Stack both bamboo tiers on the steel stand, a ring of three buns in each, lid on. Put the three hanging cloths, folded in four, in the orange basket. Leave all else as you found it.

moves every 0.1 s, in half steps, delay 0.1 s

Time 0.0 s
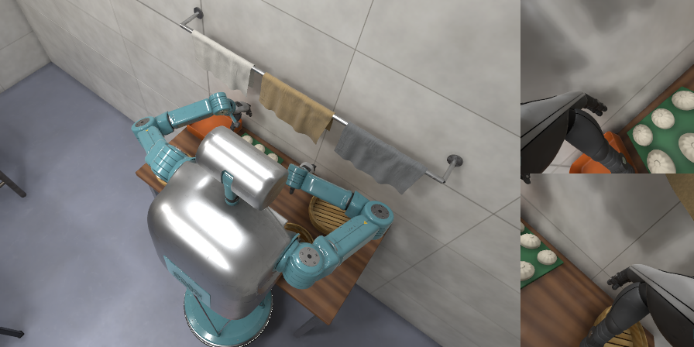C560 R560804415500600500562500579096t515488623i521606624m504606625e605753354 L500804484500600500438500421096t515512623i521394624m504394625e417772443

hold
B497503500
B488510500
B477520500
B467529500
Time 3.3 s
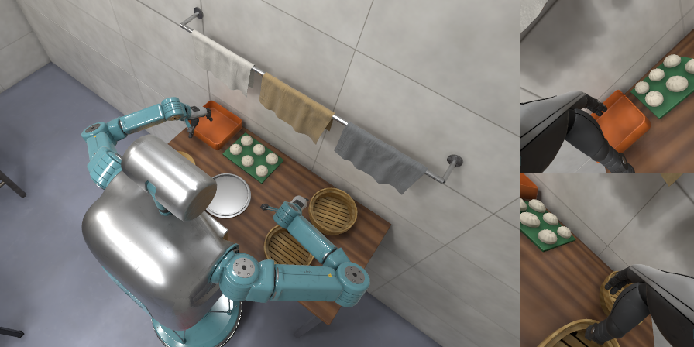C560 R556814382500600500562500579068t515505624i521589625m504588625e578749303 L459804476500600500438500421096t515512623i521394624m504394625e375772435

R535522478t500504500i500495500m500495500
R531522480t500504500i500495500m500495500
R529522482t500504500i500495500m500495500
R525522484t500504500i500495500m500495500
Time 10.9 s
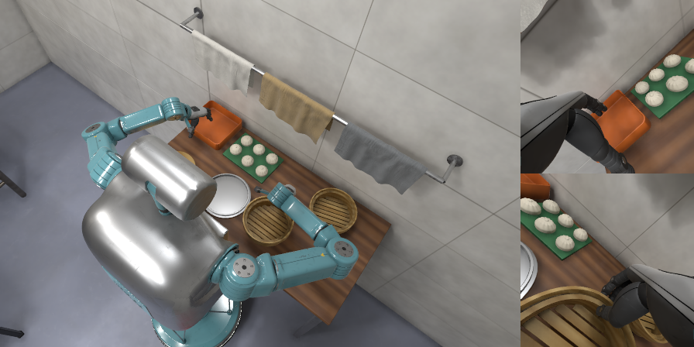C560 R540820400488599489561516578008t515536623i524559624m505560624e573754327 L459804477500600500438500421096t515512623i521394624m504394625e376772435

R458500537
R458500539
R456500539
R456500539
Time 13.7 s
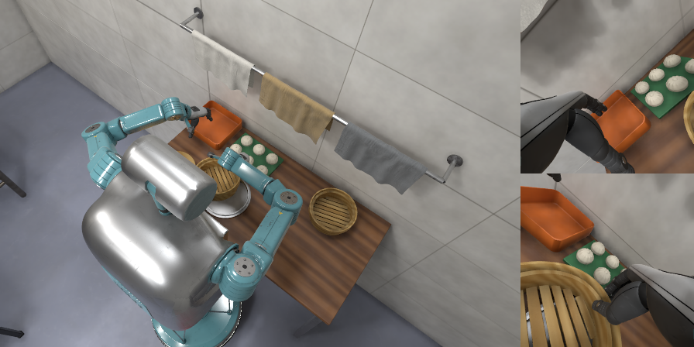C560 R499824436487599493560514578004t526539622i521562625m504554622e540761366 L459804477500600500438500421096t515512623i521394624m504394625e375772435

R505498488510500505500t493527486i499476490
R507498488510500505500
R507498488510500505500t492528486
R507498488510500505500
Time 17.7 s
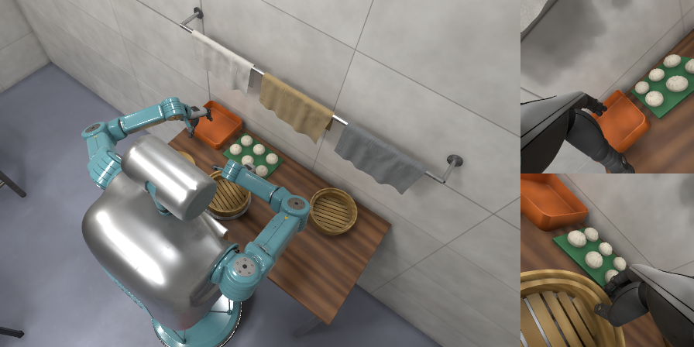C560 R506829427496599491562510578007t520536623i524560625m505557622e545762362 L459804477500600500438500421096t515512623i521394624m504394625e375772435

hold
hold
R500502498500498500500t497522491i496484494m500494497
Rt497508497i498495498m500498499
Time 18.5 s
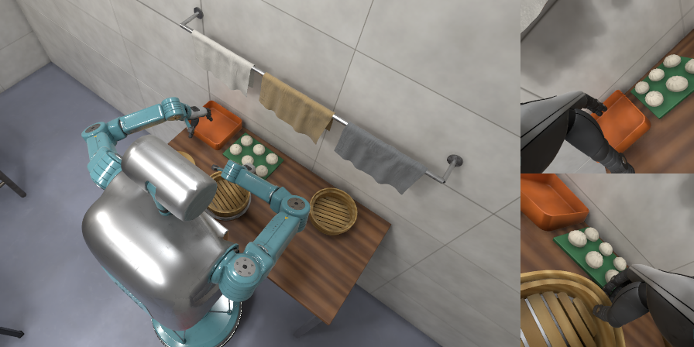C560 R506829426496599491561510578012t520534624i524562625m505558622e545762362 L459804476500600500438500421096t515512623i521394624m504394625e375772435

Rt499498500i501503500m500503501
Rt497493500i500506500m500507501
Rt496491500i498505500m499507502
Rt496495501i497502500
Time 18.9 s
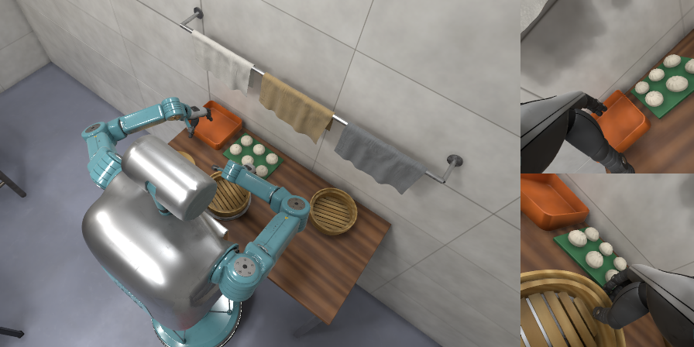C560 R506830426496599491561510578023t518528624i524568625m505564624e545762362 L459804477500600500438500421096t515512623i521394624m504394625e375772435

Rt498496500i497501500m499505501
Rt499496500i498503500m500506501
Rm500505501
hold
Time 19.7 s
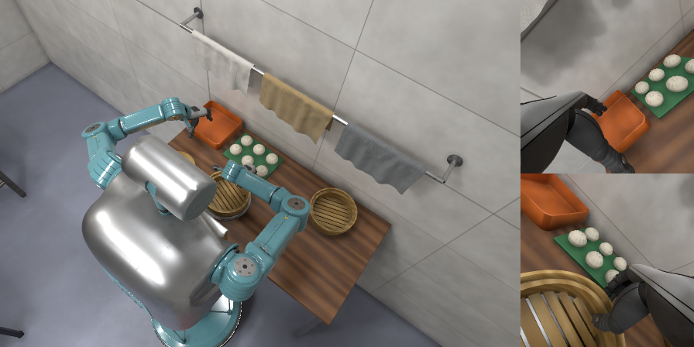C560 R506830427496599491561510578034t515522624i521571625m504571625e545762362 L459804477500600500438500421096t515512623i521394624m504394625e375772435

R500480500 L506502502500504500500m500501500
R500458500t500499500i500501500m500501500 L516504501500508500500t500498501i500502501m500502500
R500444500 L526508502500514500500t500494501i500504501
R504442498502498500500 L532510502500516500500t500498501i500502501m500502500
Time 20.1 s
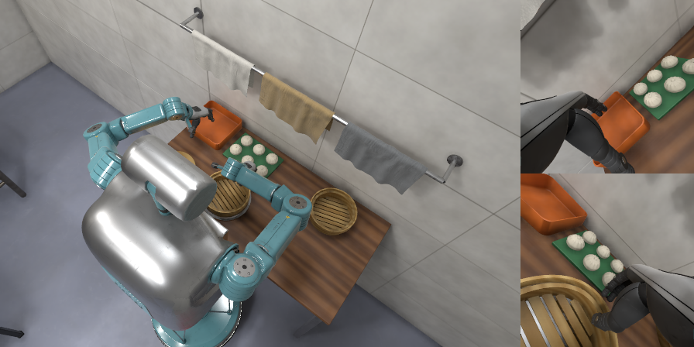C560 R506821426496600491561510579035t515522625i521572625m504572625e547759362 L462806477500600500433500426096t515509624i521398625m504395625e378773436

R515448489504496498500 L538514502500520500500t500495501i500504501m500502500
R531456478506496498500e538482474 L546516501500522500500i500503500m500503500
R550464467506494498500e553484457 L550520499500524500500t500497501i500503501m500501500
R566470458506494498500 L552522497500524500500t500489503i500507502m500504501
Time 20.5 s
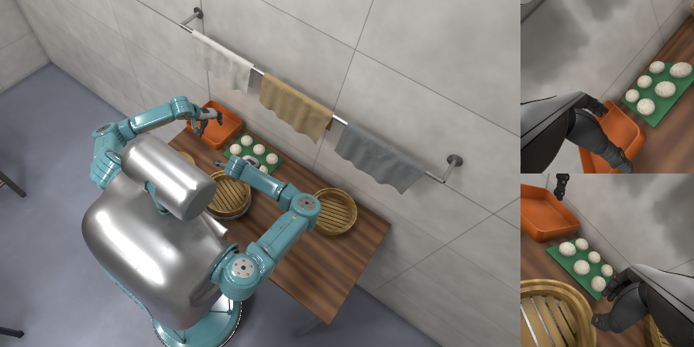C560 R514812421498600495558505581036t515521625i521572625m504572625e555754357 L472809477500600500422499438091t515505625i521400626m504398625e385776438

R573476451508492498500 L550522497500524500500t500498500i500502500m500505500
R573482449508492498500 L546522497500522500500t500495501i500505501m500503500
R569492452504494498500 L540522498500520498500t500506498i500496498
R564498458502494498500 L536522496500518498500t500502499i500500499m500503500
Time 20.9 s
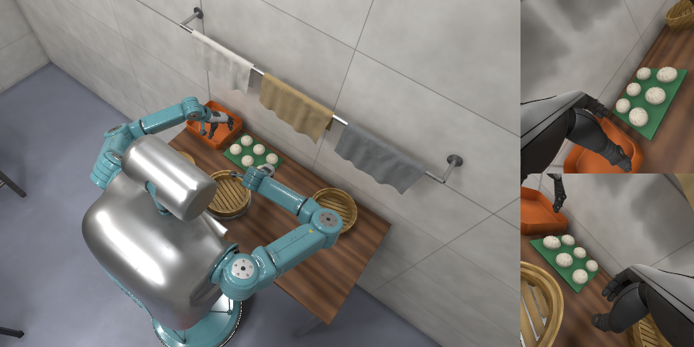C560 R529809411500600500554500584036t515521625i521572625m504572625e568750342 L482814476500600499413500451084t515502626i521403626m504402625e394778439

R562500460500492500500 L532520498502516500500
R562500460500492500500 L532520498502514500500t500499499i500503500m500504500
R562502458500492500500 L530520496500514500500t500498500i500501500m500501500
R560504460500492500500 L528518496500514500500t500488501i500507501m500504500
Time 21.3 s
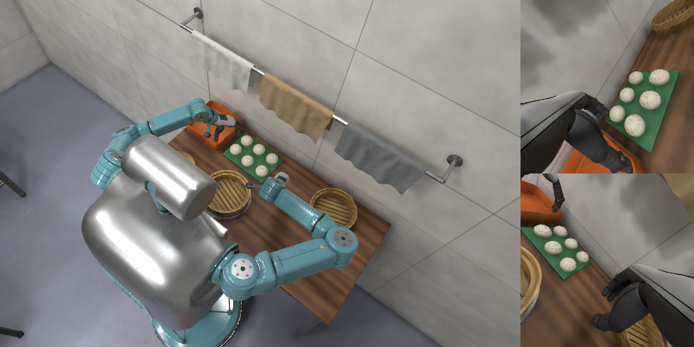C560 R542809403500600501549500587036t515521625i521572625m504572625e575747326 L488818476500600500408500461081t515502625i521405626m504405625e400779439

R562504460498492500500 L528518496500514500500t500499500i500500499m500501500
R564506458498492500500 L526520496500514500500t500497500i500501500m500502500
R564506458500492500500 L524520497500514498500t500488500i500507500m500505500
R562508458500492500500 L520518497500514498500t500502500i500500499m500501500
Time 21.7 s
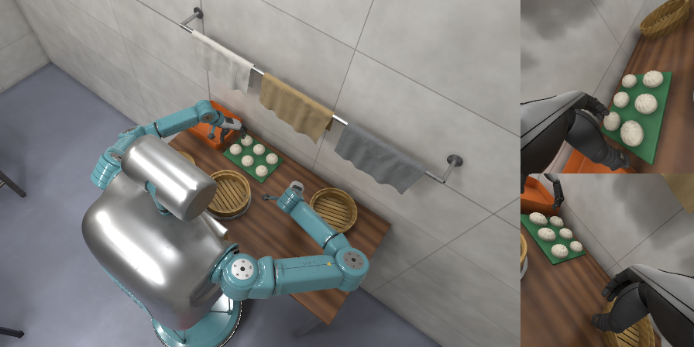C560 R554810395500600500544500590036t515521625i521572625m504572625e579745310 L493822475500600500405500470072t515495625i521409626m504408625e405780439

R558510460500494500500 L516518497500512500500t500496500i500505500m500503500
R552510465500494500500 L514516499500512500500t500506499i500497500m500499500
R540510473500496500500 L510512499500510500500t500503499i500498500
R531508480500496500500 L506508500500506500500
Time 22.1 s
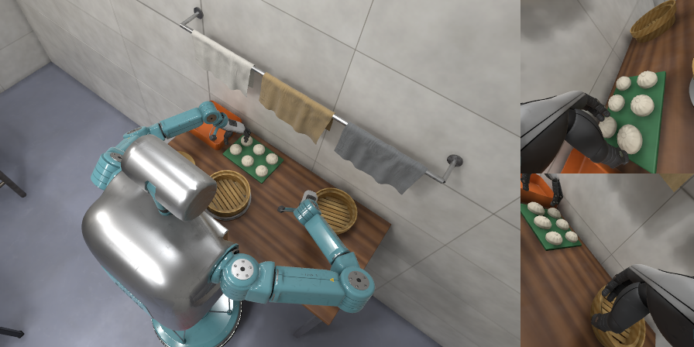C560 R566812387500600500540500592036t515521625i521572625m504572625e579743298 L496826475500600500402500479072t515497625i521409626m504409625e409780439

R515504489
hold
hold
L498510496i500501500
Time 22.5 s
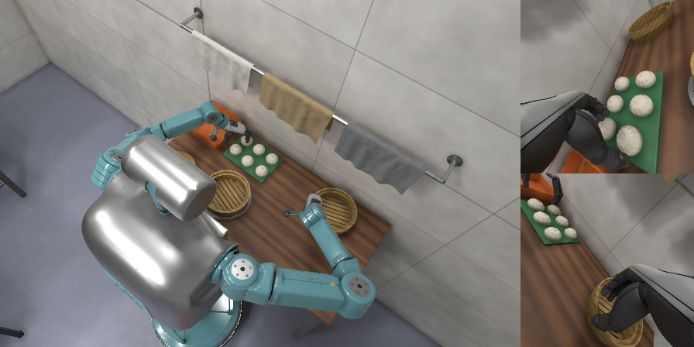C560 R567812386500600500539500592036t515521625i521572625m504572625e578743296 L496826475500600500402500479074t515498625i521409625m504409625e409780439

L495520490
L495532490t500496500i500503500m500502500
L498538494t500499500i500501500m500501500
L500540496t500495500i500503500m500502500
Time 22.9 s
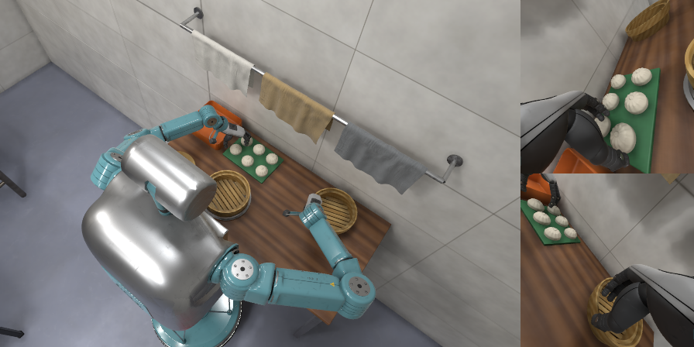C560 R567812386500600500539500592036t515521625i521572625m504572625e578743296 L496832473500600500402500479070t515496625i521411625m504410625e408782437

L500534498t499500500i500501500m499500500
L500528498t500501500i500499500m500501500
L500520500t500502500i500499500
L500512500
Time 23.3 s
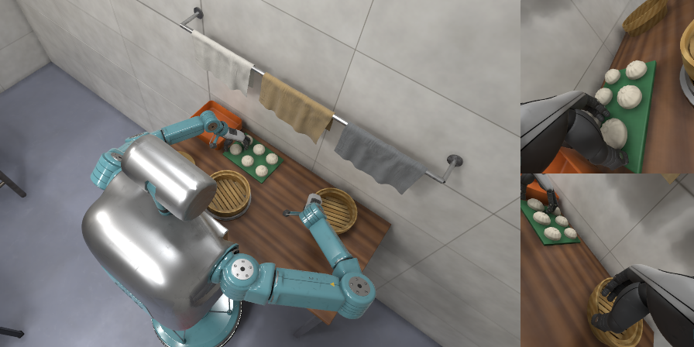C560 R567812386500600500539500592036t515521625i521572625m504572625e578743296 L496838473500600500402500479070t515496625i521411625m504411625e409784436

hold
hold
hold
Lt500496500i500505500m500505500
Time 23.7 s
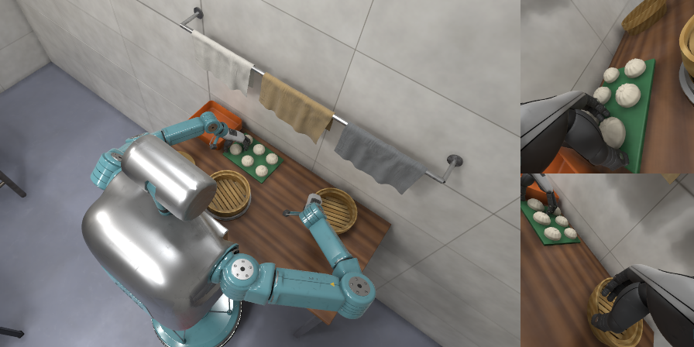C560 R567812386500600500539500592036t515521625i521572625m504572625e579743296 L496839473500600500402500479070t515496625i521411625m504411625e409784435

hold
Lt500496500i500505500m500505500
Lt500496500i500505500m500505500
Lt500496500i500505500m500505500
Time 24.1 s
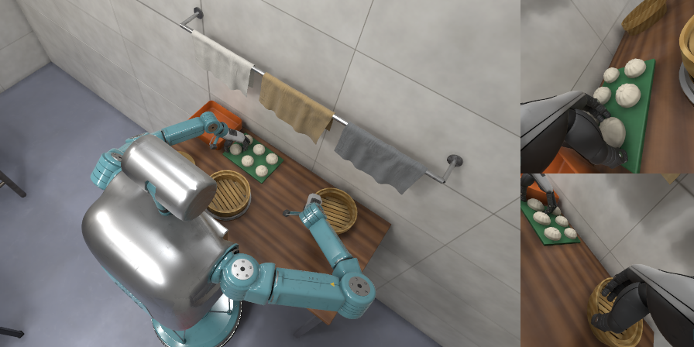C560 R567812386500600500539500592036t515521625i521572625m504572625e579743296 L496838473500600500402500479058t515491625i521418625m504418625e409784435

Lt500496500i500505500m500505500
Lt500496500i500505500m500505500
Lt500496500i500505500m500505500
Lt500496500i500505500m500505500
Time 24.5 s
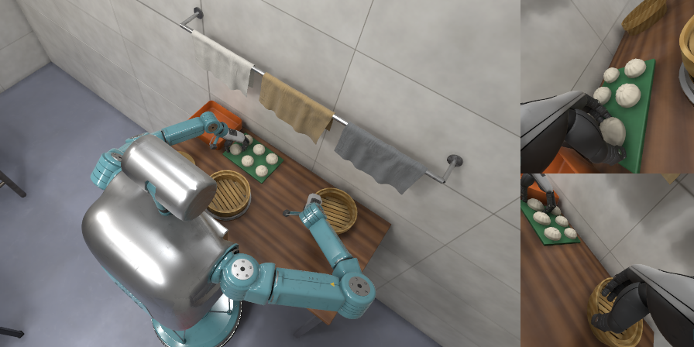C560 R567812386500600500539500592036t515521625i521572625m504572625e579743296 L496838473500600500402500479050t515488625i521423625m504423626e409784436

Lt500499500i500501500m500501500
Lt500495499i500502499m500501499
Lt500494499
Lt500493499i500503499m500502499
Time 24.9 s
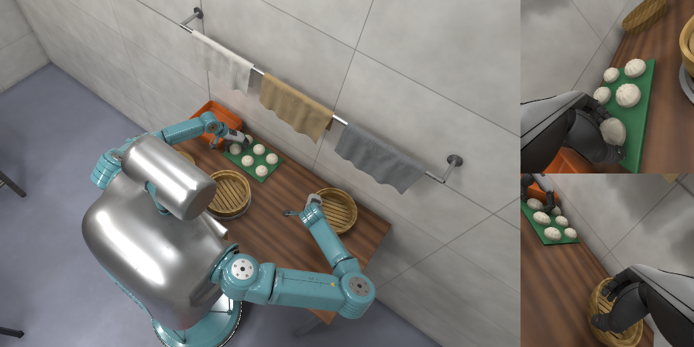C560 R567812386500600500539500592036t515521625i521572625m504572625e578743296 L496838473500600500402500479048t515486624i521423625m504423625e409784436

Li500504500
Lt500495500m500503500
hold
hold
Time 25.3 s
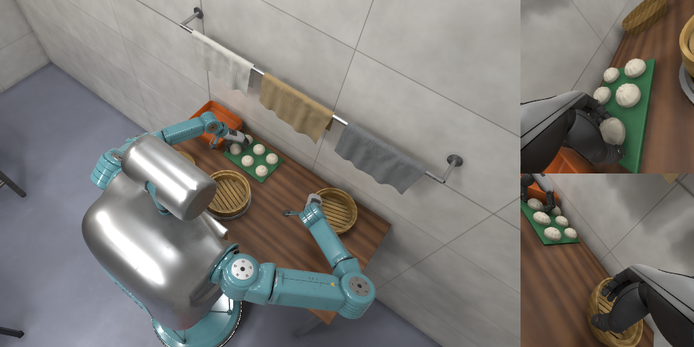C560 R567812386500600500539500592036t515521625i521572625m504572625e578743296 L496838473500600500402500479047t515486624i521424625m504424625e409784436

hold
L500482500
L500464500
L500448500
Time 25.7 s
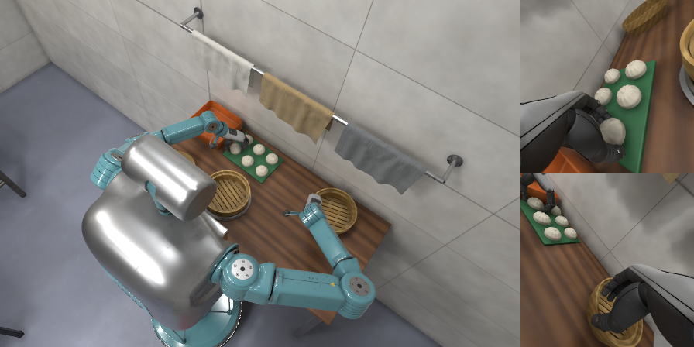C560 R567812386500600500539500592036t515521625i521572625m504572625e578743296 L496835473500600500402500479046t515486624i521425625m504425625e409783436

L498442498500498500500
L499442488500490500500
L500450472500480500500t501494500i500504500m500503500
L501458452500474500500
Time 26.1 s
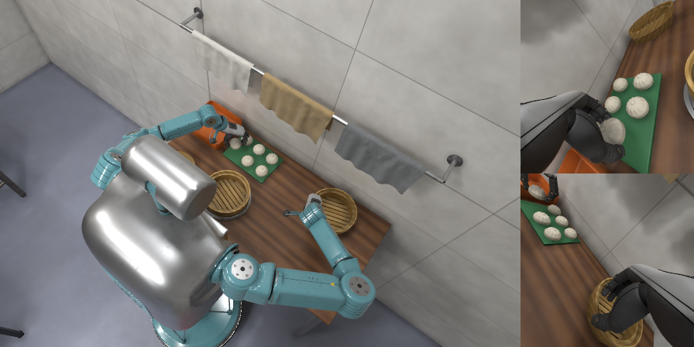C560 R567812386500600500539500592036t515521625i521572625m504572625e578743296 L496823470500600500404500472045t515485624i521425625m504425625e406782438

L502464436500472500500
L502474430500472500500
L502486430498472500500
L502494432498472500500
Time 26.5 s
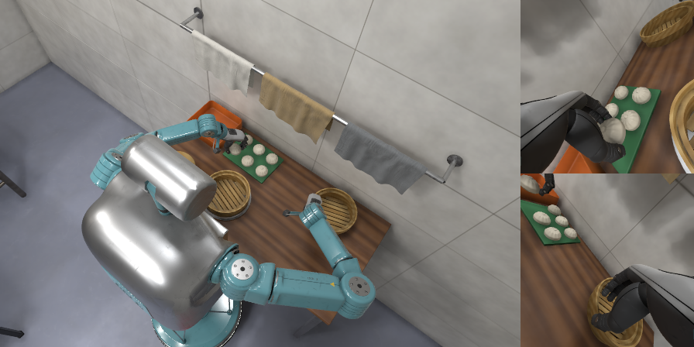C560 R567812386500600500539500592036t515521625i521572625m504572625e578743296 L496817456500600500412500453045t516485625i521425626m504426626e404786434

L500500434500472500500
L502500432500474500500
L502500430500474502500
L502500430500474502500
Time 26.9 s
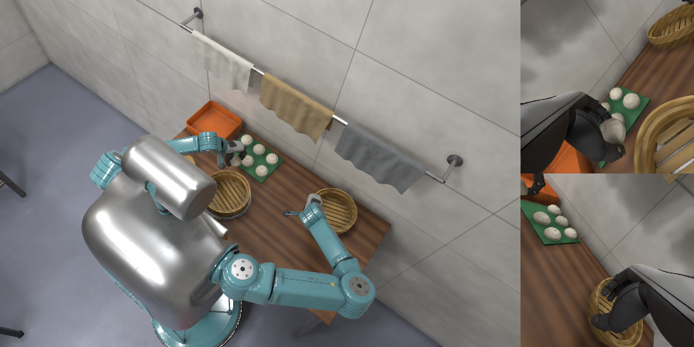C560 R567812386500600500539500592036t515521625i521572625m504572625e579743296 L496817439500600500425500434044t516485625i521425626m504426626e408792427

L502502430498474500500
L502500430498474500500e532524466
L500500432500474502500
L500500434500474502500
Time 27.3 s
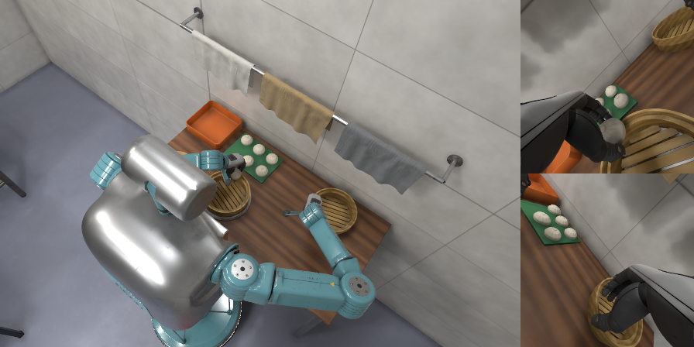C560 R567812386500600500539500592036t515521625i521572625m504572625e579743296 L496817425500600500439500421044t516485625i521426626m504426626e414798420

L502502434500474500500
L502508434500476500500
L502516436500480500500t499495499m500502499
L501532450500486502500
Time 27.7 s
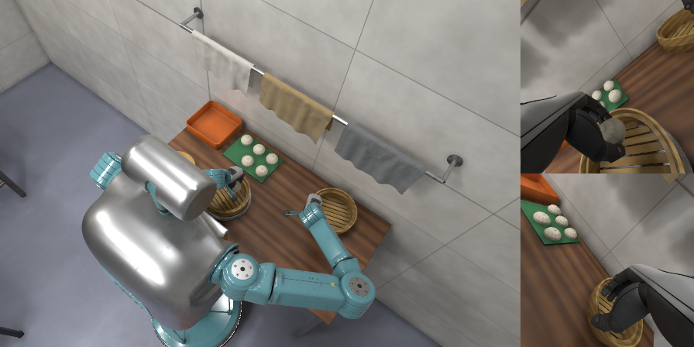C560 R567812386500600500539500592036t515521625i521572625m504572625e579743296 L497820411500600500453500412044t515485625i521426626m504426626e421802409

L500544468500490502500
L499552484500494500500
L500552494e482506495
L500546500
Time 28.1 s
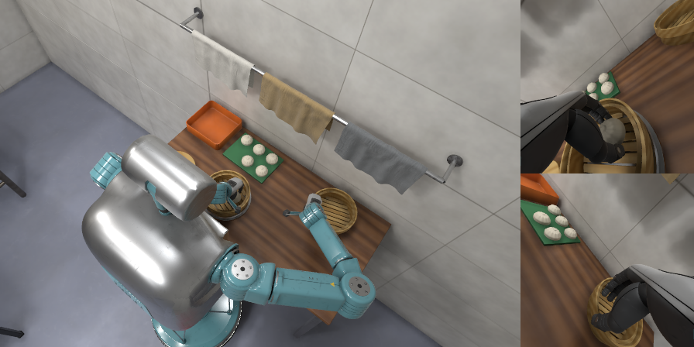C560 R567812386500600500539500592036t515521625i521572625m504572625e579743296 L497830408500600500456500410044t515485624i521426626m504426625e419804405

L500534502
L500518500
hold
hold
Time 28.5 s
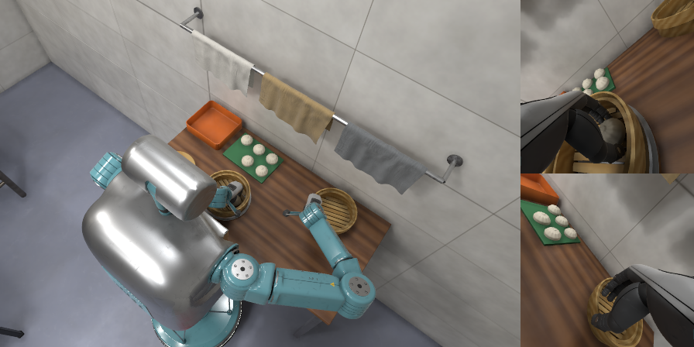C560 R567812386500600500539500592036t515521625i521572625m504572625e579743296 L497834408500600500456500410044t515485624i521426626m504426625e417805405

hold
L500502500
L500506500
L500508500
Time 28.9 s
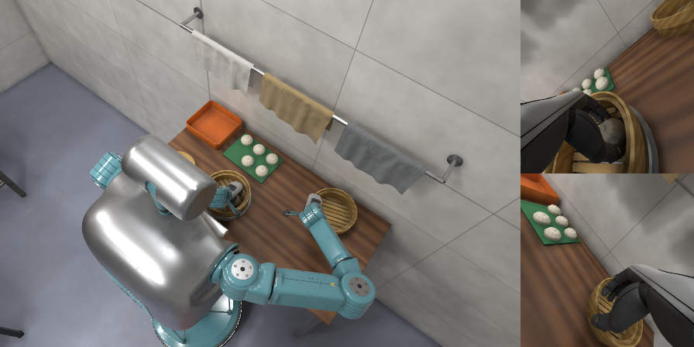C560 R567812386500600500539500592036t515521625i521572625m504572625e579743296 L497834408500600500456500410044t515485624i521426626m504426625e417805405

L500510500
L500510500
L500500500
hold
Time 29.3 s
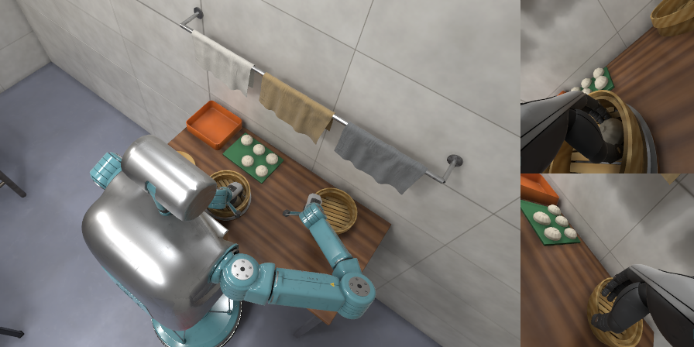C560 R567812386500600500539500592036t515521625i521572625m504572625e579743296 L497835408500600500456500410044t515485624i521426625m504426625e417805404

hold
Lt501495500
hold
hold
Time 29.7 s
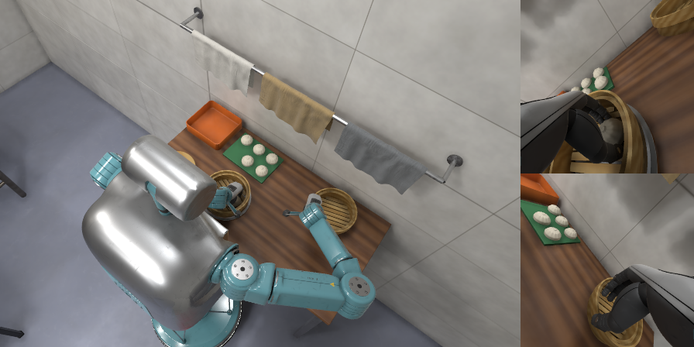C560 R567812386500600500539500592036t515521625i521572625m504572625e579743296 L497835408500600500456500410044t515485624i521426625m504426625e417805404

hold
Lt500498500i500501500m500501500
Lt500501500i500499500m500499500
hold
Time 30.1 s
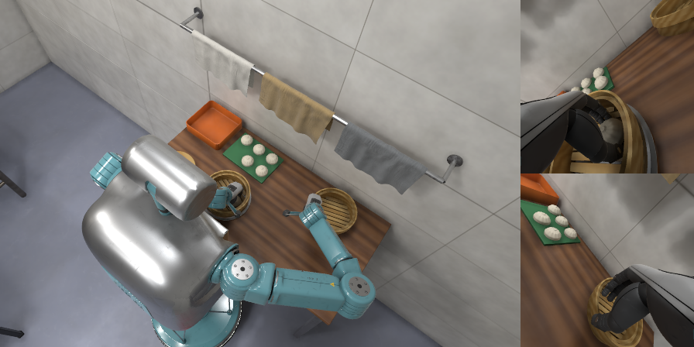C560 R567812386500600500539500592036t515521625i521572625m504572625e579743296 L497835408500600500456500410045t515486625i521426626m504426625e417805404

Lt500502500i500498500m500498500
Lt500502500i500498500m500497500
Lt500503500i500497500m500497500
Li500497500
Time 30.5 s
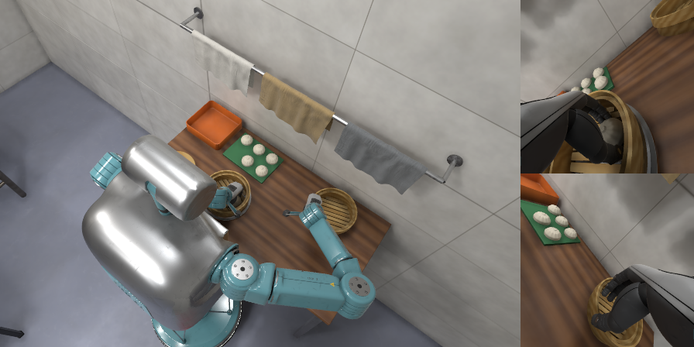C560 R567812386500600500539500592036t515521625i521572625m504572625e579743296 L497835408500600500456500410051t515488625i521423626m504422625e417805404

Lt500500499i500498500m500500499
Lt500503500i500493500m500494500
Lt500502500i500494500
hold
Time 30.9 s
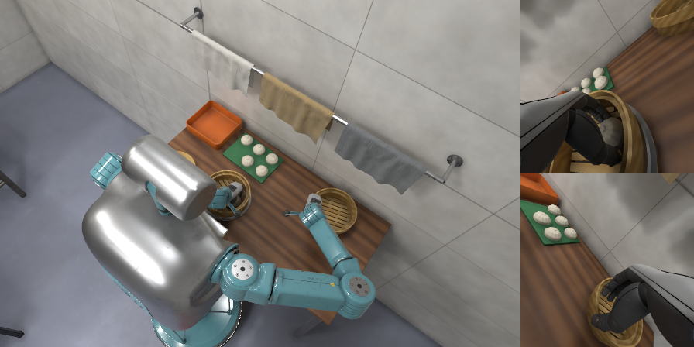C560 R567812386500600500539500592036t515521625i521572625m504572625e579743296 L497835408500600500456500410058t515490624i521417626m504418625e417805404

hold
hold
L500480500
L500456502
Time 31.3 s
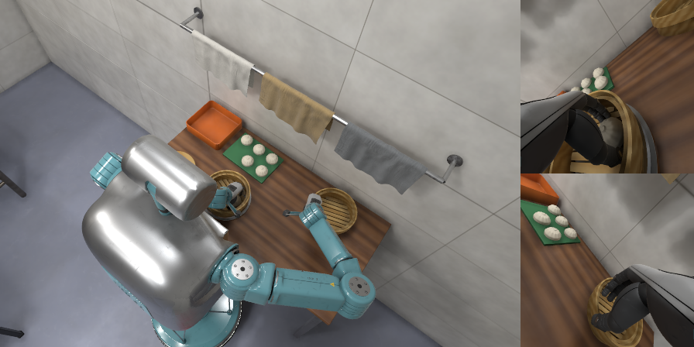C560 R567812386500600500539500592036t515521625i521572625m504572625e579743296 L497834408500600500456500410059t515491624i521416626m504416625e417805404

L502440502500502500500
L502438508500506500500t500501500i500499500m500498500
L508448532500514500500
L513462555500524500500t500501500i500498500
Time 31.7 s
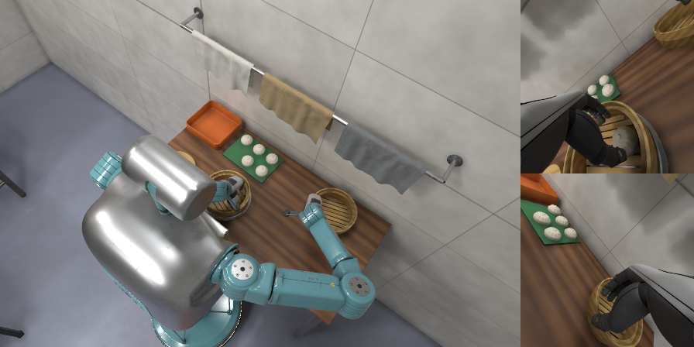C560 R567812386500600500539500592036t515521625i521572625m504572625e579743296 L497822411500600500451500413061t515491624i521415626m504415625e421803408

L516480563500530500500i500499500e487474557
L514494557500530500500t500501500i500499500m500499500
L513502551500530500500
L511504547500530500500t500502500i500499500m500499500
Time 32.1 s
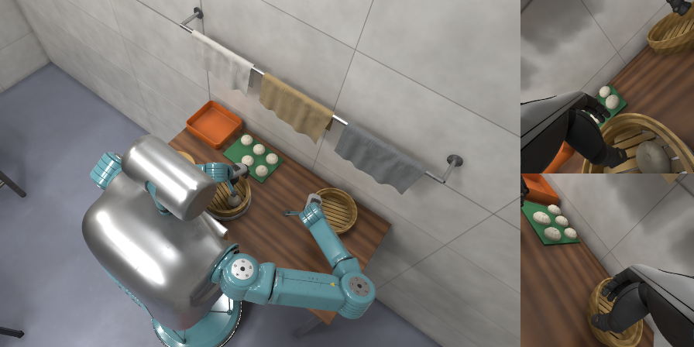C560 R567812386500600500539500592036t515521625i521572625m504572625e579743296 L501819423500600500433500425063t515492624i521414626m504414625e417798418

L511502545500530500500
L511504543498530500500i500499500m500499500
L511504543500530500500
L509506542500530498500i500499500m500499500
